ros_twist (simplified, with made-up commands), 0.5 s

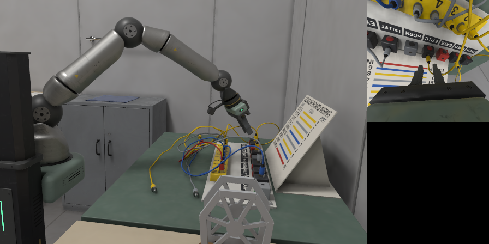R 326 -665 136, 22 -48 -85, 91 41 1, 24. Base. Camera -896 -620 413, 97 16 -21, 17 -98 3

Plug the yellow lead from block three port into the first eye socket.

twist: {linear: {x: -0.071, y: 0.066, z: 0.194}, angular: {x: 0.28, y: 0.19, z: 0.61}}
gripper: {position: 0.024}
cmd_vel: {linear: {x: 0.000, y: 0.000}, angular: {z: 0.000}}
